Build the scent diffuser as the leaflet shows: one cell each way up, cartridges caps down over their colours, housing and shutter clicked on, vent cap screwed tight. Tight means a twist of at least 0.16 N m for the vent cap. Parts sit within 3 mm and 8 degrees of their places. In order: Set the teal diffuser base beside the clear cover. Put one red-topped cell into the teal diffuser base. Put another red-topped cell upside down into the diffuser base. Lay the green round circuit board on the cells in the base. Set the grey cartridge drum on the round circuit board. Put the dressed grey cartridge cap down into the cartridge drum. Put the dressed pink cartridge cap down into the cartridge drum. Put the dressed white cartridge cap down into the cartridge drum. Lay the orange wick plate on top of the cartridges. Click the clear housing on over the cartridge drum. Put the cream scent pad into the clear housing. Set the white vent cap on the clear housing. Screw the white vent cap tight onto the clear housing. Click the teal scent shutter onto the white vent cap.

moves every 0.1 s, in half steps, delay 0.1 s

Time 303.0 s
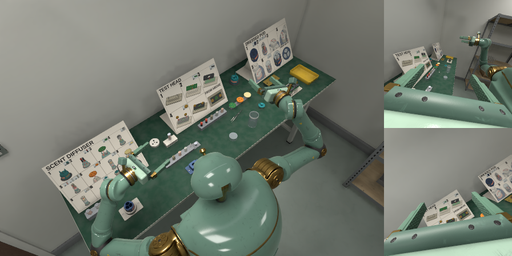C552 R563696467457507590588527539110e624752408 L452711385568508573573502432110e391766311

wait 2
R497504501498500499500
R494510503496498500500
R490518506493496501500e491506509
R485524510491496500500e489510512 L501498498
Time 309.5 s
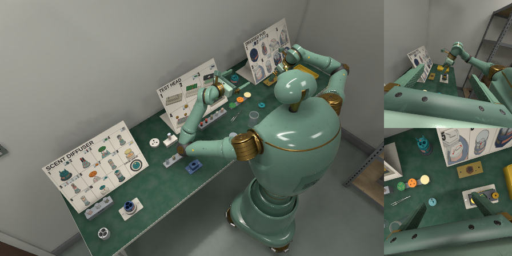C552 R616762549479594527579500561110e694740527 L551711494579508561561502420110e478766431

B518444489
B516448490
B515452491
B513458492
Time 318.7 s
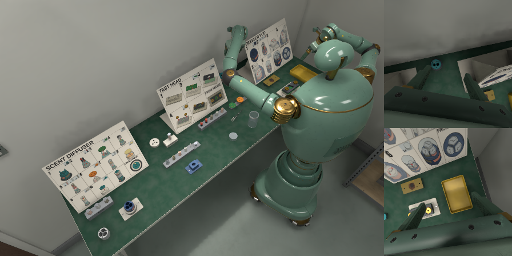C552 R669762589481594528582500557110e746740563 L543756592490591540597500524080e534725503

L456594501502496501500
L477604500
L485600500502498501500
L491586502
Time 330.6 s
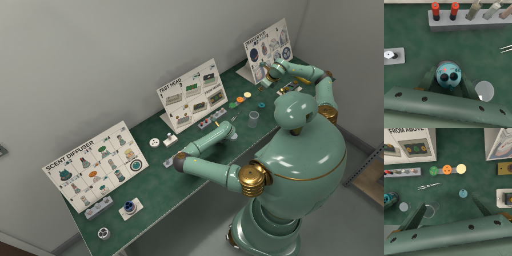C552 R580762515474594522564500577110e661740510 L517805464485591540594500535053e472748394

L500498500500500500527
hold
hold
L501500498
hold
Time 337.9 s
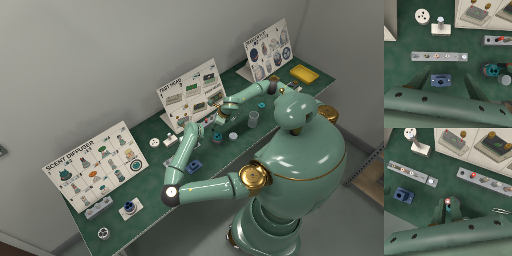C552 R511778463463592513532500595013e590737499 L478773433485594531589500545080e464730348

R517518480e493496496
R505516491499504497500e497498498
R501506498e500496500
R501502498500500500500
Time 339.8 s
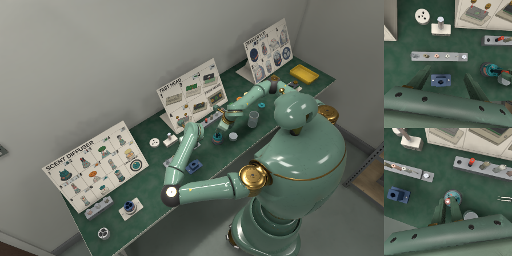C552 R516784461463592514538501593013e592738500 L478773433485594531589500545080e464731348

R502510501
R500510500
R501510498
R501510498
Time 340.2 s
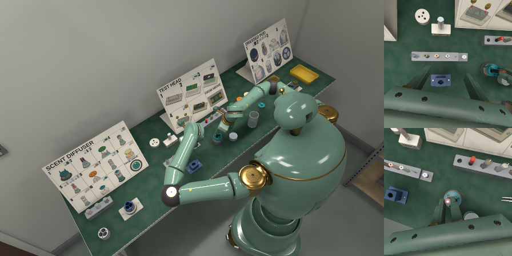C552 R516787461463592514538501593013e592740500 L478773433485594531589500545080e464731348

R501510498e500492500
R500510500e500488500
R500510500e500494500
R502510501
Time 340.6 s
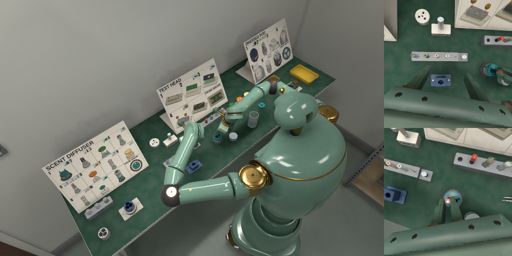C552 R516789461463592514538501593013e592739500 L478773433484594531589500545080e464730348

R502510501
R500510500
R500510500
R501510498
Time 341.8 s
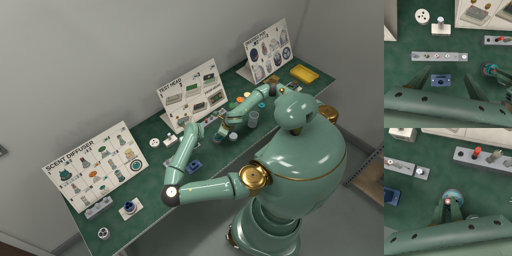C552 R516796461463592515538500593012e592743500 L478773433485594531589500545080e464730348

hold
hold
R502498501500500500510
R502498501500500500508
hold
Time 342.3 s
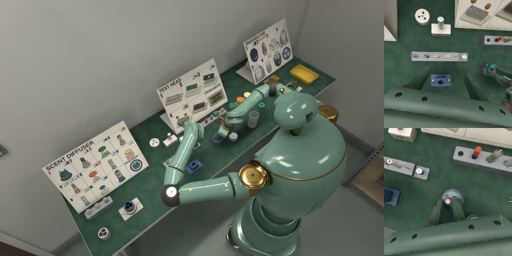C552 R516796461463592515538500593020e592743500 L478773433485594531589500545080e464730348

hold
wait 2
R500480500
R499462502500498500500
R493458517500488500500
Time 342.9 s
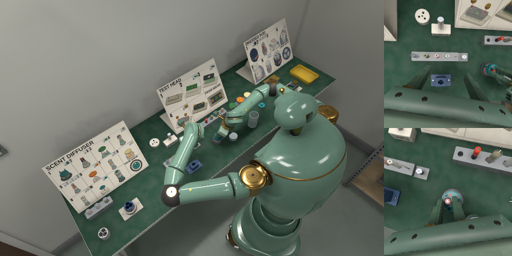C552 R516793461463592515537500593020e592740500 L478773433485594531589500545080e464730348

R487466534500474500500
R483476548500466500500
R481484552500462500500
R481492552500462500500
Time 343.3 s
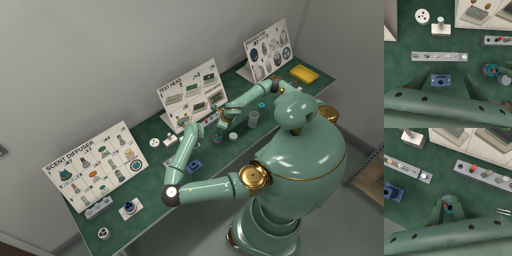C552 R513787469461592507519500598020e597738503 L478773433485594531589500545080e464730348

R480496551500462500500
R481500552500462500500
R481502552500460500500
R481504552500460500500
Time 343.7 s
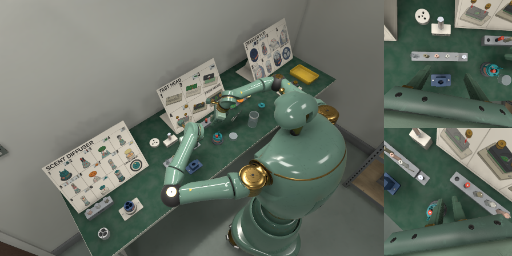C552 R508787480461592496491500600020e599738505 L478773433484594531589500545080e464730348

R482506550502462501500
R484514544501468503500
R485520533499474502500
R489518519500484500500
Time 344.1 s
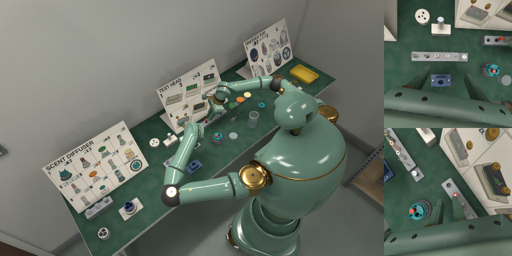C552 R504789490463592486466500594020e597739503 L478773433484594531589500545080e464730348

R494514506
R500508500502498501500
hold
hold
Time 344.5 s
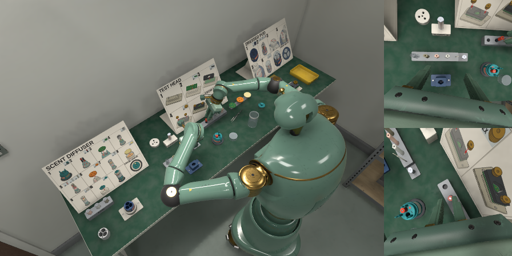C552 R503792492464592484461500592020e596740503 L478773433485594531589500545080e464730348

hold
hold
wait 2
R495506501501500498507
R491516504
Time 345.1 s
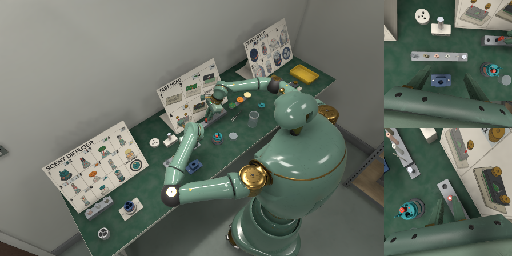C552 R503792492464592485461500592028e596740502 L478773433484594531589500545080e464730348

R490520501
R496518500
R498514499
R498510499
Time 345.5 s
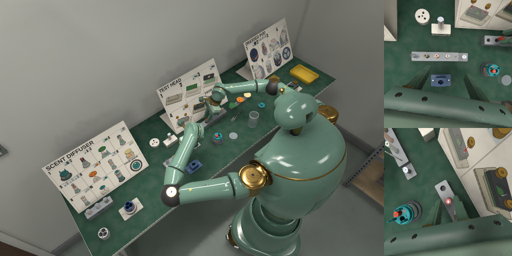C552 R501796492465592485461500592027e594742501 L478773433485594531589500545080e464730348

hold
R501502498
hold
hold
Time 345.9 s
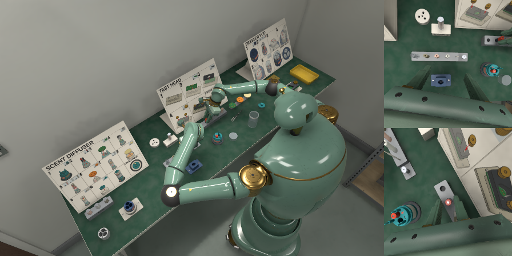C552 R501797492464592485461500592027e594743501 L478773433485594531589500545080e464730348

R500498500500500500479
hold
hold
hold
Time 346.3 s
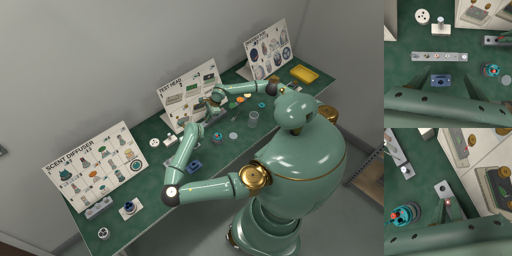C552 R501797492465592485461500592013e594743501 L478773433485594531589500545080e464730348

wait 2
R503492499 L507498509504496489460
R503484499 L511496516508490475460
R500476500 L516496521512488468465
R500472500 L516496521512486468500
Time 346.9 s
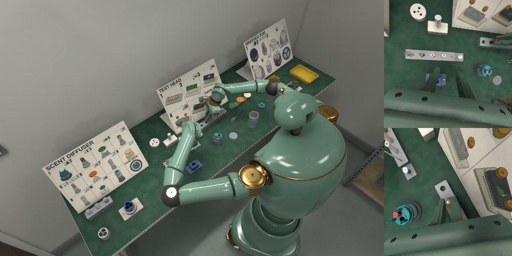C552 R501794492465592485461500592012e594741501 L480773436497594535586485549028e464732348

R501468498 L515494522512486468500
R501468498497500501500 L516494524512486468500
R502472497493504500500 L516496524513488466500
R505478496487510499500 L515494522513488466500
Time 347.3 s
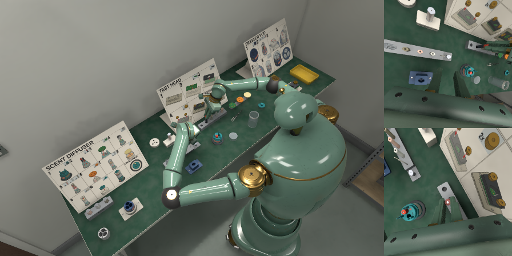C552 R501788492464592483462502592012e594738502 L483772441515589543574461555028e464735347

R509484493478516499500 L515492522513486466500
R510486492472520500500 L515492522510486467500
R510488492470524499500 L514494524510486467500e501512494
R511488490470522499500 L514492524513486466500e502512492
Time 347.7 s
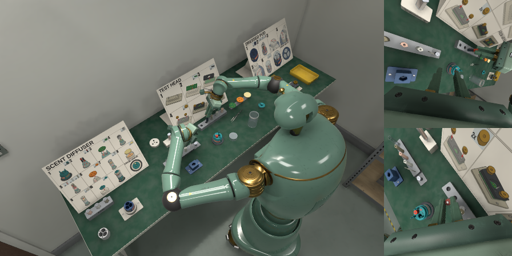C552 R503785490462588472476519595012e597740503 L486771446531580552556440558028e465739347

R509488489470522499500 L515492522513486466500e502514492
R510486492470522499500 L513492521512486468500
R510488492470522499500 L512492523512488468500
R509486493470522499500 L512492523513488466500
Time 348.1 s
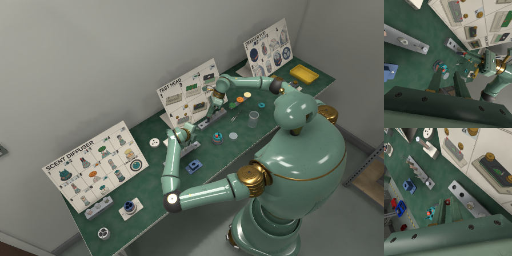C552 R505783489457581461491540591012e601745505 L488769451543566562533425557028e465742346

R508488491470522499500 L512492523513486466500
R508488491470522499500 L512490523512486468500
R510488492470522499500 L512490523512486468500
R509486493470522499500 L512490523513486466500
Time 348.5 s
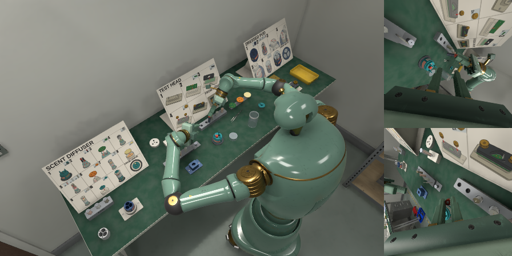C552 R506780487450572451506559581012e606750506 L491768457550548572508415552028e466747345

R509486493472522500500 L512490523513486466500
R507486492472522500500 L512490523512486468500
R509486493469522501500 L518490529512486468500
R509486493469522501500 L525492536511488469500
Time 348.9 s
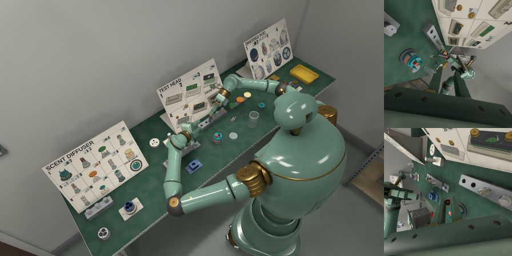C552 R508777485442561446518574564012e611755507 L494766462552529580481412544028e467753346

R507486495470522499500 L533494538509492477500
R507486495470522499500 L537496536505494487500
R507486495470522499500 L529498526
R507486495470522499500 L517498515
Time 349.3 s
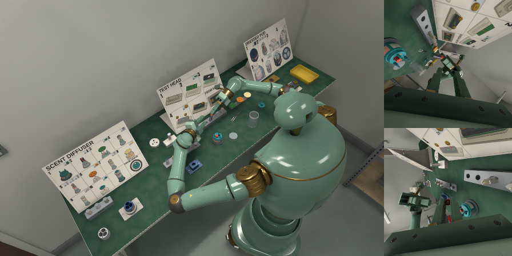C552 R509775484433550444528586543012e617761506 L500765470551520584469413539028e468757352

R507486495470522499500e527536490 L509498505
R509486493472522500500
R507486495472522500500
R508488498470522499500
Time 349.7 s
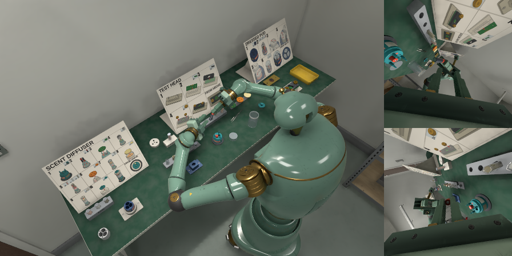C552 R511772483425538447534592519012e623768504 L501765470551520584469413539028e468757352

R508488498469522501500
R507486495471522502500
R507486495472522500500
R508486498470522499500
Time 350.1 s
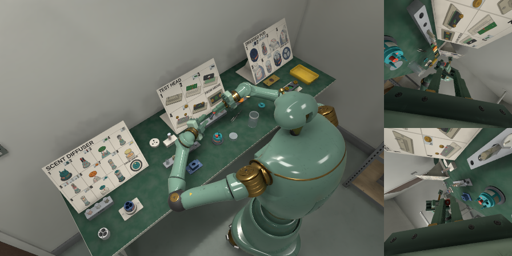C552 R512769483416528453535593492012e628773502 L501765470551520584469413539028e468757352

R508488498470522499500
R506488497470522499500
R500488493475520499500
R493490489479518500500
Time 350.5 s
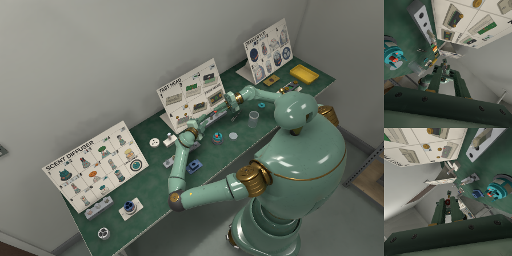C552 R513767482410520461533589468012e632778500 L501765470551520584469413539028e468757352

R491494488486510501500
R491496488495504501500
hold
hold
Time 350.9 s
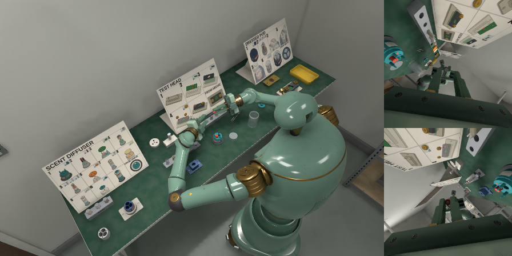C552 R511766480408517465531587461012e631779499 L501765470551520584469413539028e468757352

hold
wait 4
L508504510502500497500
L514510520
L517510522502500497500
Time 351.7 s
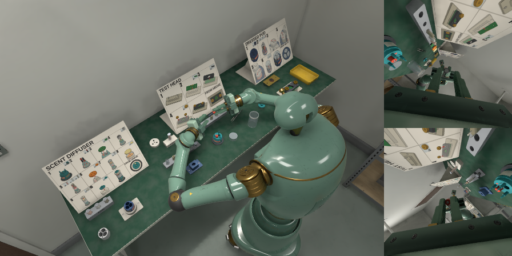C552 R511766480408517465531587461012e631779499 L502766472551518584468414539028e468759354

L517504519
L515502514
L511500509
hold
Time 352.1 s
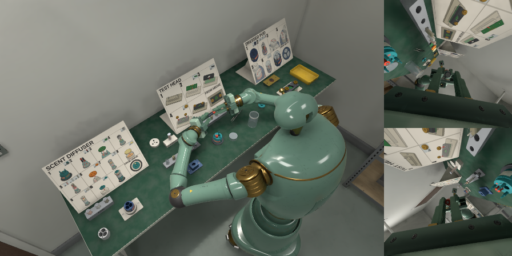C552 R511766480408517465531587461012e631779499 L505767476551518584467414538028e468760358

hold
hold
L502498501500500500478
hold
hold
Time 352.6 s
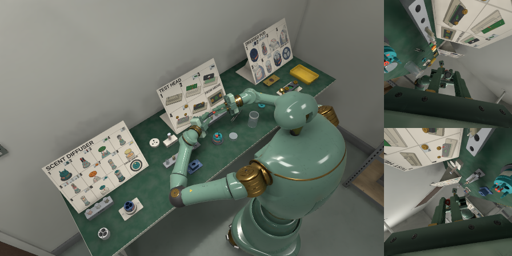C552 R511766480408517465531587461013e631779499 L506767476551518584467414538013e468760358

hold
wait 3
R501500498500500500540
R501500498500500500540
R500500500500500500540
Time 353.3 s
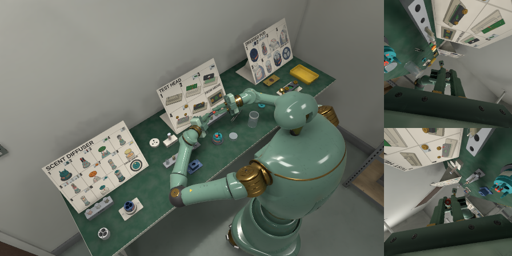C552 R511766480408517465531587461048e632779499 L506767476551518584467414538013e468760358

R500498500500500500516
hold
hold
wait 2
R518498506 L494500490499504506500
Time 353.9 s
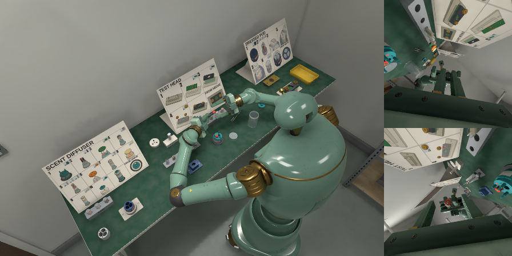C552 R511766480408517465531587461064e631779499 L506767476551518584467414538013e468760358

R534498513505496499500 L492502482499506513500
R537504520515490497500 L500506484497512521500
R529510522524482498500 L512508491494516529500
R523516525528478496500 L517510494494518534500
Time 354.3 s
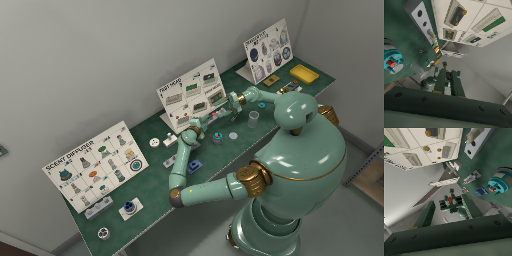C552 R517767483410521462533589469064e637776501 L505768473554525580480411541013e467756358

R521518524530478497500 L518510492494518534500
R522520522530478497500 L517510491494518534500
R521520524531478495500 L517510491494518534500
R520520526531478495500 L516510493494518534500
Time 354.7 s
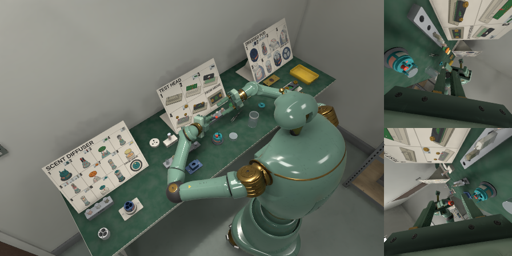C552 R522771489417532454539592495064e637770505 L509770472556542572508411545013e465750362

R519520523531478495500 L516508493494518534500
R519520523530478497500 L516508493493516535500
R521520524532478498500 L517510491493516535500
R522520527533478496500 L516510493494518534500
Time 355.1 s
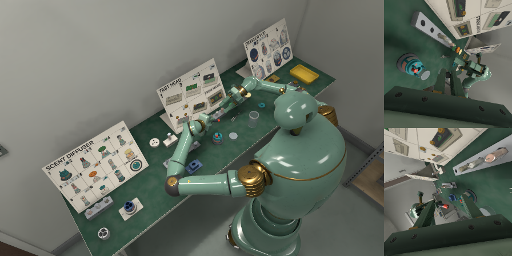C552 R525776494426545450540589522064e636765507 L512773470552558563536419546013e464744367

R522518527531478495500 L514508492494518534500
R520520526531478495500 L514508492494518534500
R520520526531478495500 L514508492494518534500
R519520527531478495500 L513508494492518533500
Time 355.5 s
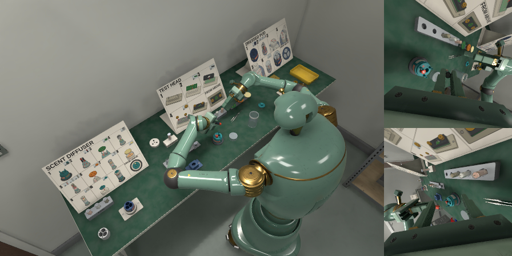C552 R530780500436559451536580548064e635759510 L515775469543573554560433543013e464738373

R519520527530478497500 L513508494494518534500
R521520528530478497500 L513506494494516534500
R522518527531478495500 L514506492494516534500e509458536
R521518528533478496500 L512506491493518535500
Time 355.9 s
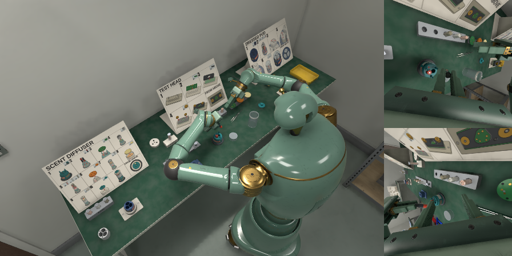C552 R534785506445571455529566570064e634754511 L517777468530584545580452536013e466731381

R521520528533480496500 L511506493494518534500
R521520528531480495500 L511506493494518534500
R518518529530478497500 L513506494494518534500
R520518530530478497500 L510506494494518534500
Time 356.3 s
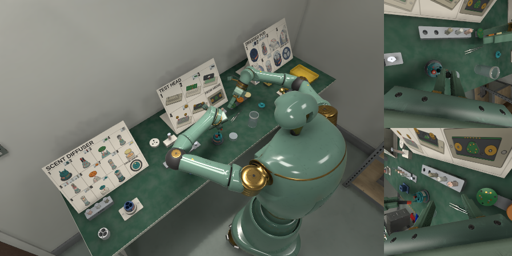C552 R538789512454582465518547587064e634749512 L519778466514591539593475526013e469723389

R520518530533478496500 L510508494494516534500
R520518530533478496500 L510516494495514527500
R520516530531478495500 L507526495495510520500
R520518530531480495500 L504526498498506511500
